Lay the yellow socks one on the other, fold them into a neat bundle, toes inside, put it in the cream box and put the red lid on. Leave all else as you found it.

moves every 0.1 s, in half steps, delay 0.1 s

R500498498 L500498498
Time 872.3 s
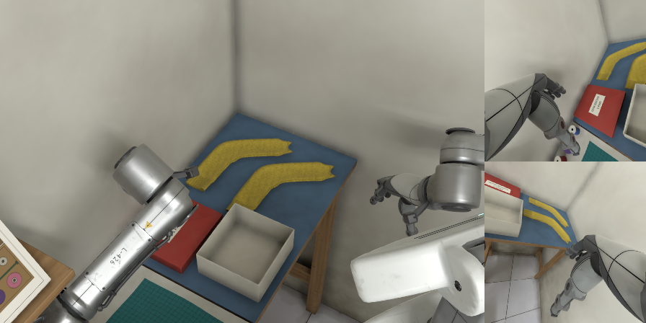C547 R575748439500600500459500591104t509490633i525612635m507613635r489613631e673696415 L448727435500600500541500409104t509510633i525388635m506387635r489387631e415714343

R487498501t501503501i500497501m500496500r500496500 L525498508500498500500t501496501i500504501m500504500r500504500
R466496504t501507501i500493501m500493500r500493500 L562500525500494500500t501493501i500507501m500507500r500507500
R455498508500498500500t502510500i500490500m500490500r500490500 L583510538500492500500t502490500i500510500m500510500r500510500
R453498509t502511500i500490499m500489500r500490500 L585522541500490500500t502490500i500510500m500511500r500511500
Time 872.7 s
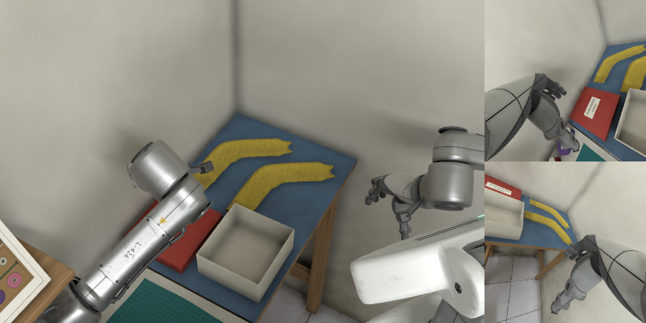C547 R570748440500600500459500591096t509495634i525606636m506607635r489608631e670699417 L456727438500600500543500410095t510504634i525394636m506393635r489392631e418715348

R453496507t502509500i500491499m500489500r500489500 L574540536502486500500t502490500i500510500m500511500r500511500
R454496504t501509500i500491500m500489500r500489500 L558558532502482500500t502490500i500510500m500511500r500511500
R456496504t502510500i500490500m500489500r500489500 L546576529500480500500t502490500i500510500m500511500r500511500
R457496506502498500500t502510500i500490500m500489500r500489500 L540586530500480500500t502490500i500510500m500511500r500511500e550536524
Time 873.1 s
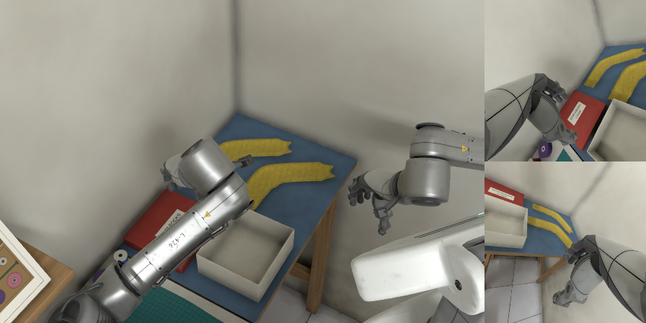C547 R561748442500600499458501591070t511507634i525594635m506593635r489594631e659705424 L470737447500600500553500415069t512492634i525407636m506407635r489406631e430721361

R468496505t502510500i500489500m500489500r500489500 L528568521502486500500t502490500i500510500m500511500r500511500
Rt502510500i500489500m500489500r500489500 L512530509502494500500t502490500i500510500m500511500r500511500
Rt502509500i500489500m500495500r500495500 Lt501491500i500511499m500511500r500511500
Rt501508500i500495500m500495500r500495500 Lt501491500i500506499m500505500r500505500
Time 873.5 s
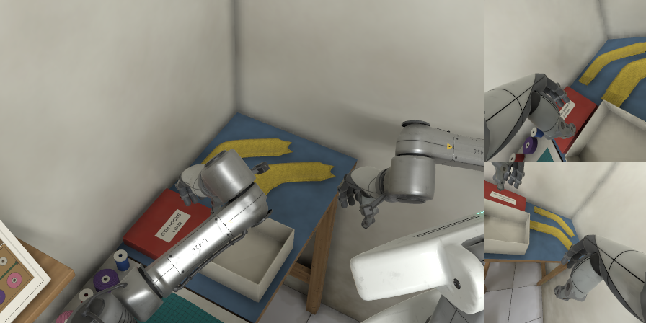C547 R556748444500600500457500591044t514520634i525580635m506580635r489580631e653708428 L475749451500600500560500420043t514479634i525419636m506421635r489420631e438726364

R499498498t500502500i500497500m500496500r500496500 Lt501493500i500506500m500505500r500505500
Rt500503500i500499500 Lt500497500i500504500m500503500
Rt500502500i500497500m500499500 Lt500501500i500501500m500501500
Rt501510498i500493499m500498499 Lt500493499i500503499m500503499
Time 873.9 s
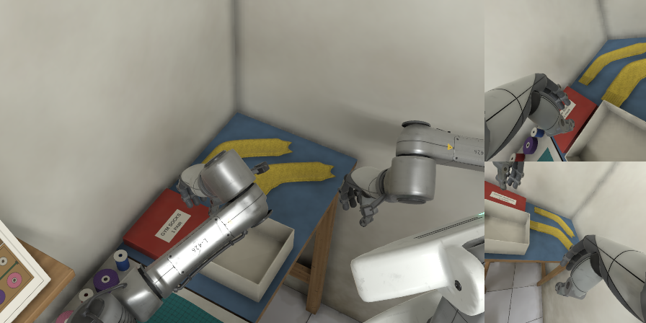C547 R555748444500600500457500591035t514525634i525576635m506575635r489576631e653708428 L475749451500600500560500420029t515472634i525427635m506427635r489427631e438726364

Rt500499500i501500500m500499500 L499496496t500499500i500501500m500501500
Rt500499500i500502500m500501500 Lt500497500m500501500
R499498498t499496501m500501501 Lt500492498i500505499m500503499
Rm500501500 Lt500501500i500500501m500499500
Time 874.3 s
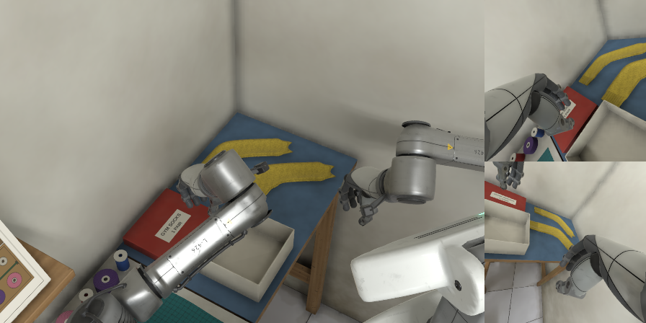C547 R556747444500600500457500590032t515527634i525574635m506575635r489575631e653708428 L475749450500600500560500420025t515470634i525428635m506428635r489427631e438726364

R499496498 L499498498i500499500m500499500
R499486496e496494499 L499486498i500497501m500498501e500488500
R499470496e496476499 L499470498e500472500
R499454498e498460501 L499454498e501458502
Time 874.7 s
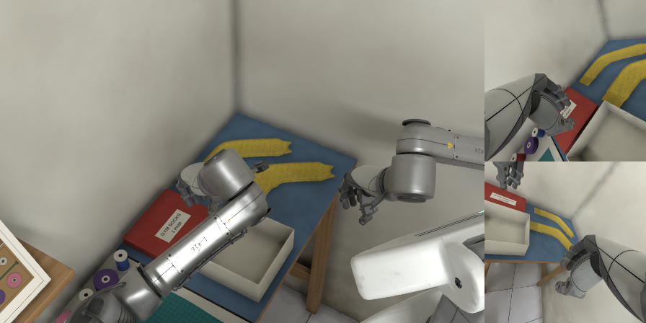C547 R555746444500600500457500590033t515526634i525575635m506575635r489575631e653707428 L475747451500600500560500420026t515470634i525428635m506428635r489427631e438725364

R499446498e497454503 L499448496e501454502
R499446498e497454503 L499446496e501452504
R499454498e498458501 L499454498e501456502
R500468498e499466498 L500468498e500462498
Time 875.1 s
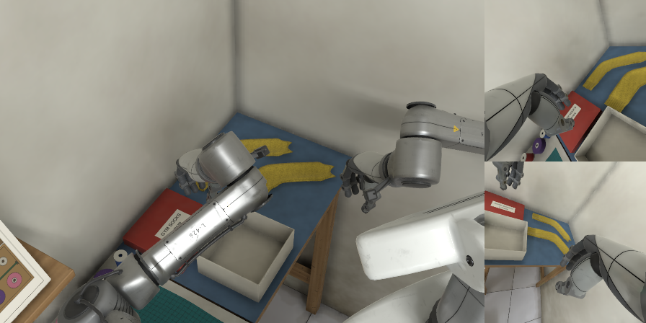C547 R555735443500600500457500590033t515526634i525575635m506575635r489575631e652698428 L475736450500600500560500420027t515471634i525428636m506428635r489427631e438716364

Re501484496 L500486498e500480498
hold
L499500498
hold
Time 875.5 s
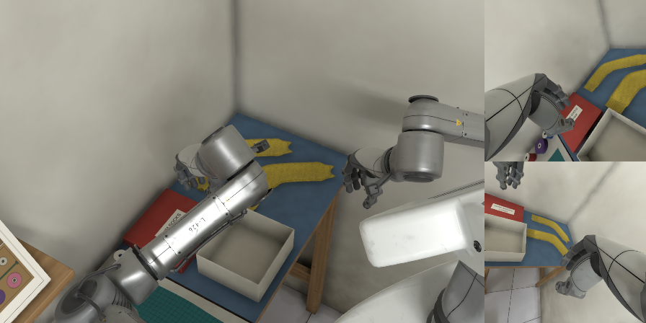C547 R555733444500600500457500591033t515526634i525575635m506575635r489575631e653694428 L475734450500600500560500420027t515471634i525428636m506428635r489427631e438711364

hold
R499496496
R495498495498502501500
R489502493494504507500
R480508489489506514500e497510497
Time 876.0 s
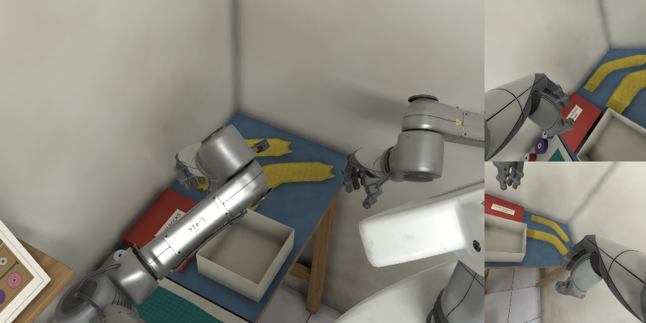C547 R555733443500600500458500591033t515526634i525575635m506575635r489575631e652694428 L475734450500600500560500420027t515471634i525428636m506428635r489427631e438711364

R471512483481510520500e497512497
R464512479473516527500e495518495
R455514475467520533500e494526490
R447512473460526538500e495530488
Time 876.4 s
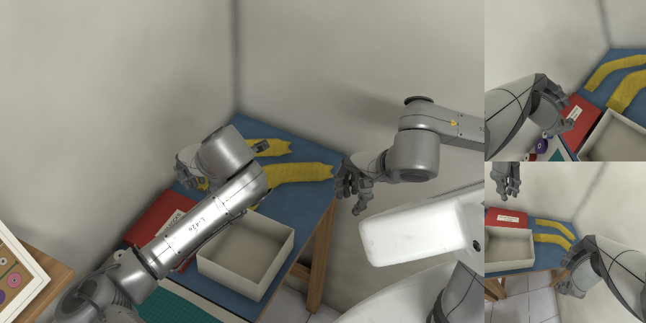C547 R549735440485598487464507593033t515526634i525575635m506575635r489575631e652697427 L475734451500600500560500420027t515471634i525428636m506428635r489427631e438711364

R440510474453532544500e493534486
R434506476443538548500e493540484
R432500482434546552500e492544480
R430492492426554554500e491548475
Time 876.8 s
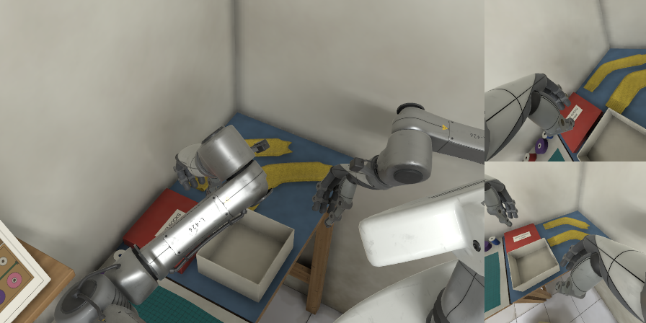C547 R535737434452579463480531593033t515526634i525575635m506575635r489575631e651703424 L475734450500600500560500420027t515471634i525428636m506428635r489427631e438711364

R435488505419560557500e492550471
R441486523410566559500e493554468
R451486544399572561500e492556463
R466492568391578563500e489558458
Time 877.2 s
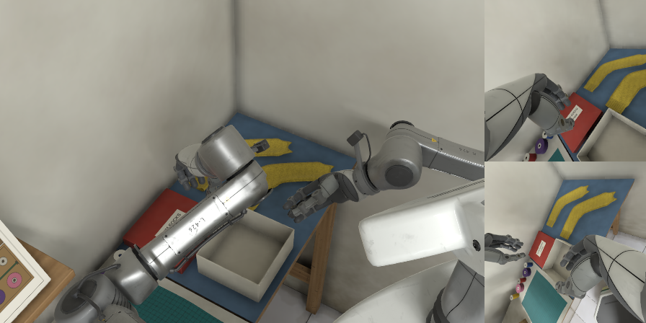C547 R520733435412527461493575566033t515526634i525575635m506575635r489575631e649713419 L475734450500600500560500420027t515471634i525428636m506428635r489427631e438711364

R485504589386582564500e490558455
R504516604381584569500e487558452
R517514603382582575500e484554455
R515488584392572582500e477544468
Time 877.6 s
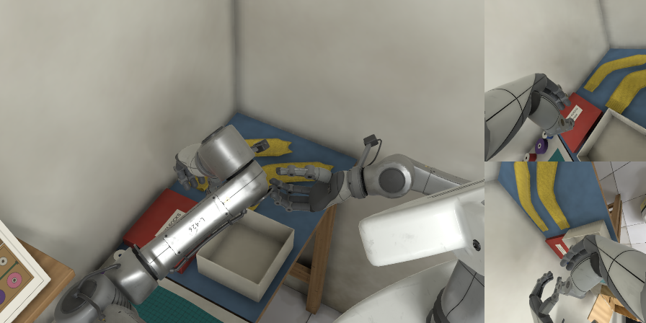C547 R515731456407471521470595499033t515526634i525575635m506575635r489575631e647725410 L475734451500600500560500420027t515471634i525428636m506428635r489427631e438711364

R502444552415558583500e471528491
R489408522436544581500e465514508
R485398503445538575500e459508519
R494410499444534571500e458504521
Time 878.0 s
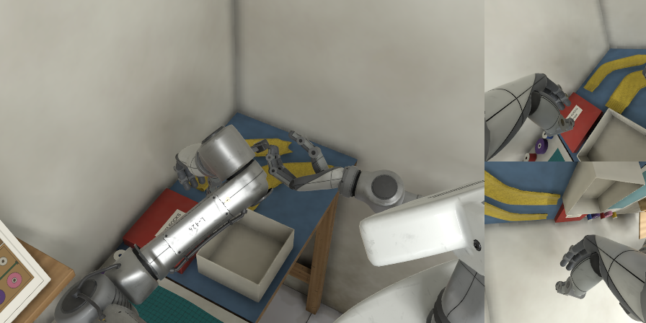C547 R518721472450461577418549472033t515526634i525575635m506576635r489575631e642730407 L475734450500600500560500420027t515471634i525428636m506428635r489427631e438711364

R505440503438534563500e460500523
R518472510433536556500e461496526
R527504517429540549500e465490527
R533528516427542540500e466486529
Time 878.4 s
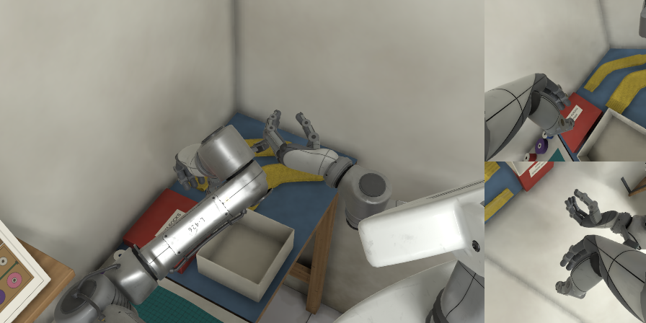C547 R520710474487487598401495486033t515526634i525575635m506576635r489575631e635730413 L475734450500600500560500420027t515471634i525428636m506428635r489427631e438711364

R534546506427542532500e468484530
R535560492429542522500e470482530
R536564478433542513500e471482528
R535562463437542506500e469484528
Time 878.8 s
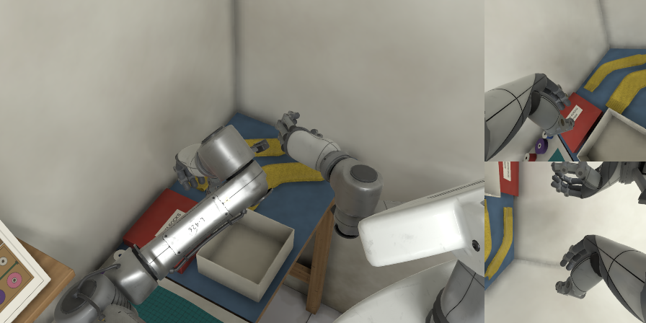C547 R529721476514539591407473525033t515526634i525575635m506576635r489575631e629727418 L475734450500600500560500420027t515471634i525428636m506428635r489427631e438711364

R529556454439542504500e462488524
R514548448438542512500e449506508
R486532456439540525500
R462516468447532535500
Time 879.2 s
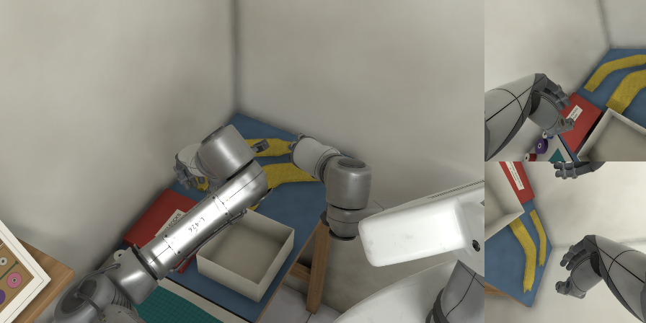C547 R535736467532575558422487561033t515526634i525575635m506576635r489575631e622725422 L475734450500600500560500420027t515471634i525428636m506428635r489427631e438711364

R455506483456528539500e432544467
R460504488463524536500e439542463
R467504490468520531500e449534465
R475504492473518527500e460526470
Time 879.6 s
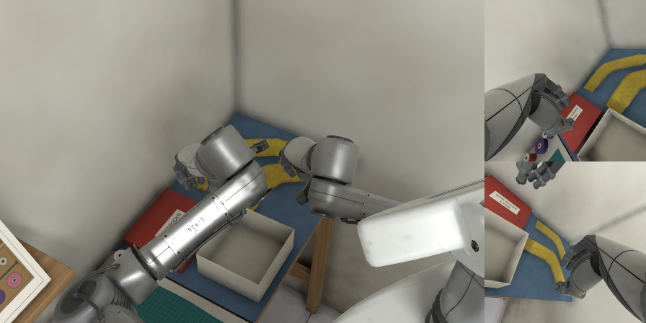C547 R526740461518596521440493579033t515526634i525575635m506576635r489575631e609734415 L475734450500600500560500420027t515471634i525428636m506428635r489427631e438711364

R481504493478514522500e467520476
R485504492484510517500e474516479
R491502494489508512500
R495500497494506507500
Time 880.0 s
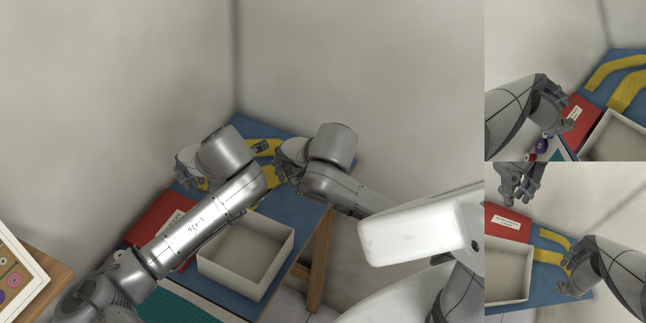C547 R521741459503600503449499586033t515526634i525575635m506576635r489575631e601739410 L475734450500600500560500420027t515471634i525428636m506428635r489427631e438711364

R499498498498502501500
hold
hold
hold
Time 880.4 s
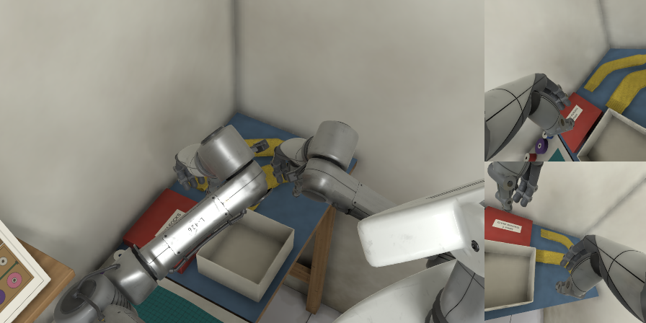C547 R520741458500600500451500587033t515526634i525575635m506576635r489575631e600740409 L475734450500600500560500420027t515471634i525428636m506428635r489427631e438711364

hold
hold
R502498499
hold
R503498497
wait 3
B505494500
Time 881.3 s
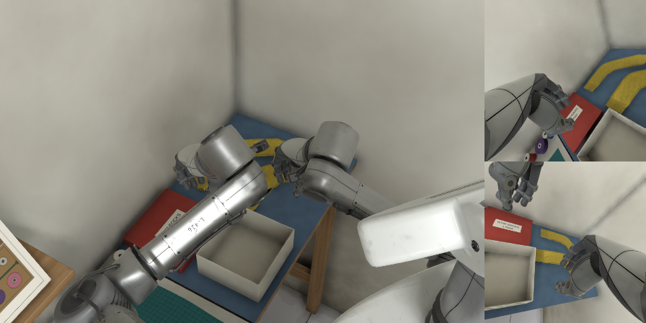C547 R521741458500600500451500587033t515526634i525575635m506576635r489575631e600740409 L475734450500600500560500420027t515471634i525428636m506428635r489427631e438711364

B515483500
B526471500
B533463500
B536460499
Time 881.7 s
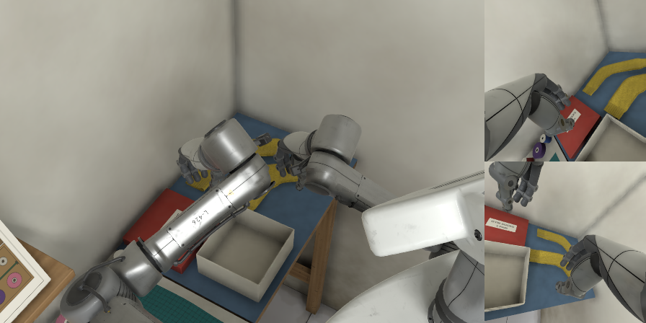C547 R523741465501600501451500587033t515526634i525575635m506576635r489575631e604740416 L478733457500600501560500420027t515471634i525428636m506428635r489427631e441711372

B535462499
B528469500
R496492489 B519479500
hold
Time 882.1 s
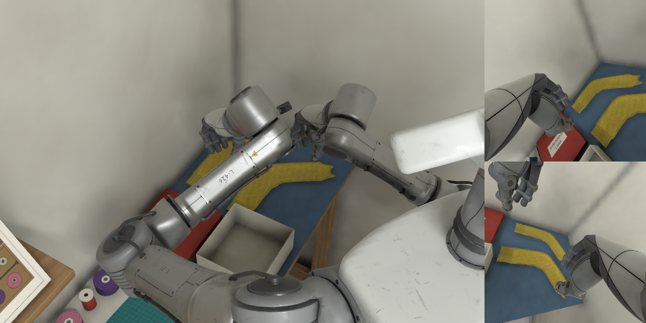C547 R534742487500600499451501587033t515526634i525575635m506576635r489575631e613740436 L488734479499600500560500420027t515471634i525428636m506428635r489427631e450711391

hold
hold
hold
hold
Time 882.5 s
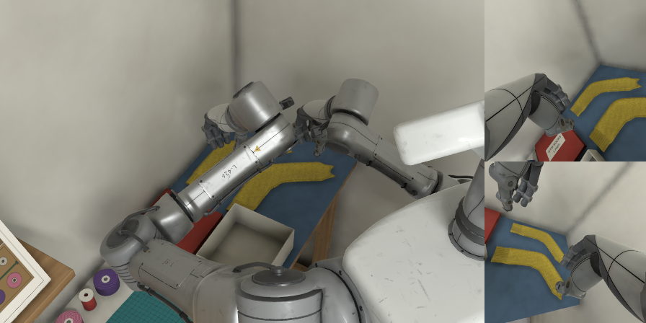C547 R534741487500600500451500587033t515526634i525575635m506576635r489575631e614740438 L488733479500600500560500420027t515471634i525428636m506428635r489427631e451711393

hold
hold
hold
hold
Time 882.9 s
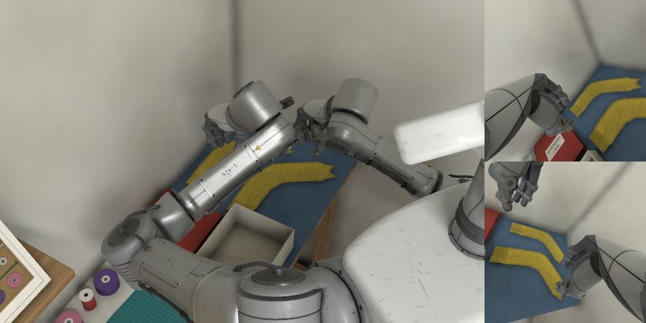C547 R534741489500600500451500587033t515526634i525575635m506576635r489575631e614740438 L489734481500600500560500420027t515471634i525428636m506428635r489427631e451711394

hold
R499502504 L500504502500498500500
R487522530500500502500 L490528514502490499500
R472542559499502504500 L479556528503482497500
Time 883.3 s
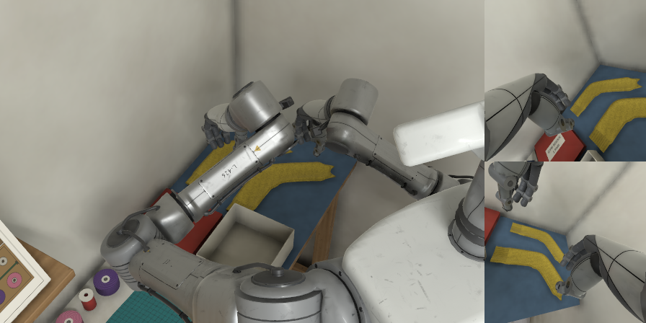C547 R534741488500600500451500587033t515526634i525575635m506576635r489575631e614740438 L488734480500600500560500420027t515471634i525428636m506428635r489427631e451711394

R464552574499502506500 L473572535503480497500
R462554575499502506500 L471574536505478497500
R464554576501504506500 L473572535505478497500e525518506
R466554574501504506500 L474572533505478497500e527514508
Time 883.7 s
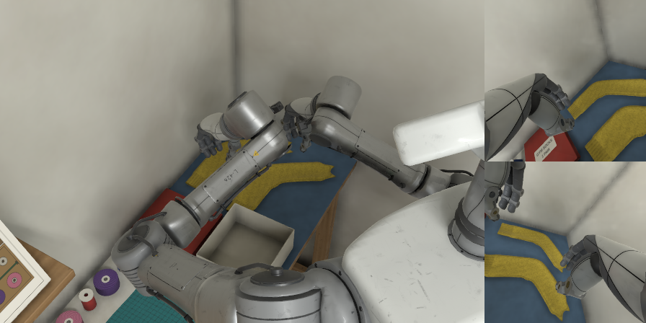C547 R527752503498600498452501588033t515526634i525575635m506576635r489575631e610738441 L483748488502600502571500430027t515471634i525428636m506428635r489427631e456716393

R467554570501502506500 L474570533507480497500e528514511
R469556563 L472570530504482499500
R475558552503502505500 L471566528504488499500
R480556542 L472562522
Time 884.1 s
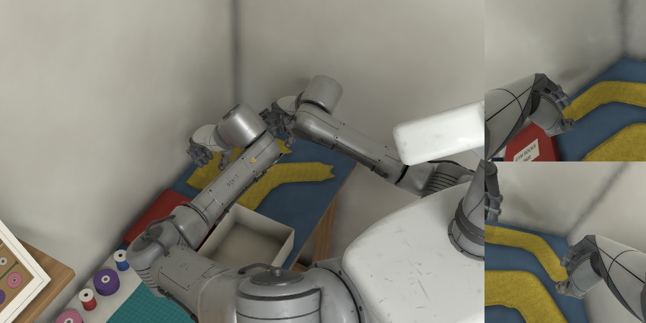C547 R520764518495600497453500588033t515526634i525575635m506576635r489575631e603734445 L477763495504600504581500441027t515471634i525428636m506428635r489427631e461719395

R485554529 L476556515502498500500
R489546520 L481548512
R495540511 L488540507
R497532505 L493530503
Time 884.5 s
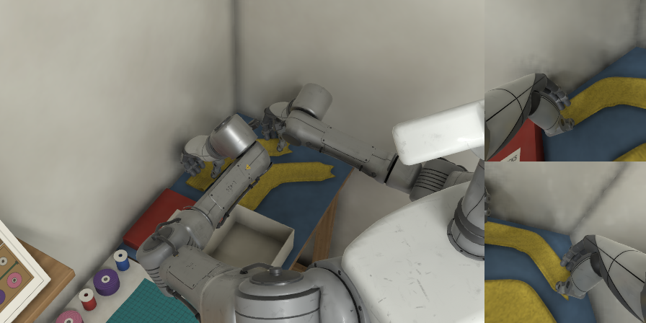C547 R516775525494600498454499589033t515526634i525575635m506576635r489575631e597732445 L472776500504600505582500443027t515471634i525428636m506428635r489427631e465721396

R500518500 L498516500
hold
hold
R500508500
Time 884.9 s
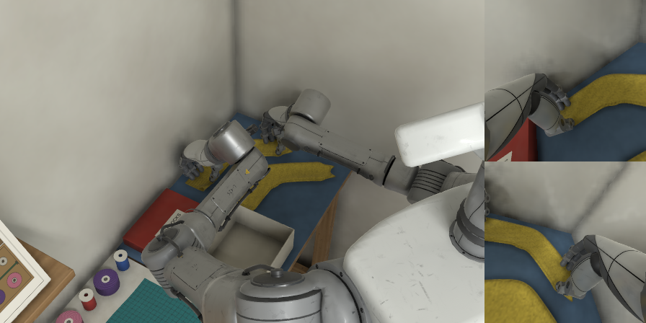C547 R516779526493600498454498589033t515526634i525575635m506575635r489575631e596732445 L471779500503600506582501443026t515471634i525428636m506428635r489427631e467722396

Rm500500501 Lt500500501i500499500
Rt500502500i500499500m500499500r500498500 Lt500499501i500502500m500500501r500502500
Rt501505500i500496500m500496500r500495500 Lt501496501i500505500m500504501r500505500
Rr500495500 Lt501495500r500505500
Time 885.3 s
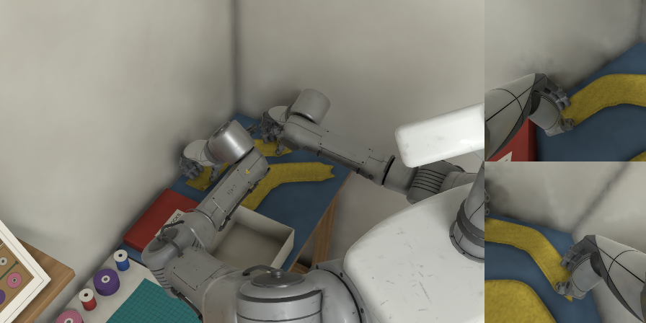C547 R515779526493600498454498589033t514525634i525575635m506575635r489575631e596731445 L471779500503600506582501443026t515471634i525429635m506429635r489427631e467722397

Ri500496500m500496500r500495500 Lt501493500i500506500m500505500r500505500
Rt500501500i500496500m500496500r500495500 Lt501492499i500506500m500505500r500505500
Ri500496500m500496500r500495500 Li500506500m500505500r500505500
Ri500496500m500496500r500495500 L499508498t500499499i500506500m500505500r500505500
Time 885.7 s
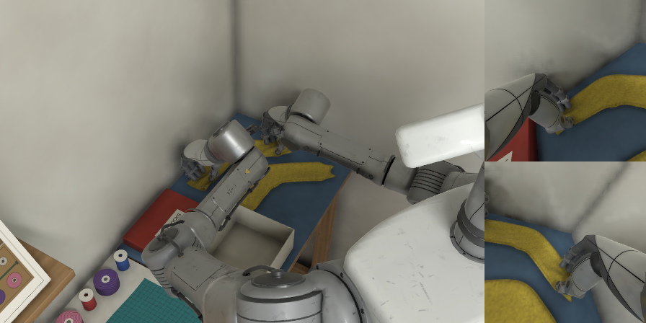C547 R515779526493600498454499589027t515527634i525570635m506570635r489569631e596731445 L471779500504600506582500443016t516467635i525435636m506434635r489434631e467722397

Ri500496500m500496500r500495500 Li500506499m500505500r500505500
Rt500501500i500496500m500496501r500495500 Li500506500r500505500
Ri500495500m500496501r500495500 Li500506499m500504500r500505500
Ri500495500m500496500r500495500 Li500505499m500504500r500505500
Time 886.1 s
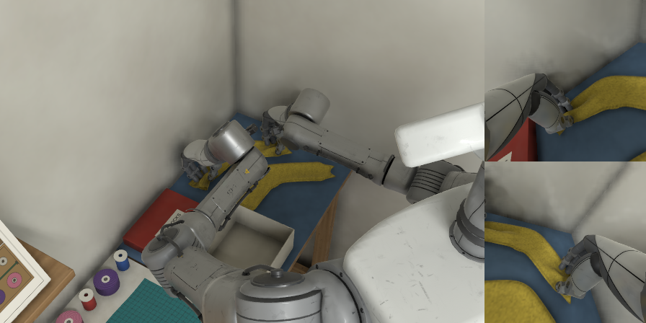C547 R515779526493600498454499589023t514526634i525565635m506565635r489562632e596731445 L471779500503600506582501443008t516466634i525443636m506441635r489440631e467722397

Ri500495500m500495500r500495500 Li500505499m500504501r500505500
Ri500495500m500495500r500494500 Lm500503501r500505500
Ri500495500m500496500r500494500 Lm500503501
Ri500495500m500496500 Lt500499500i499500500
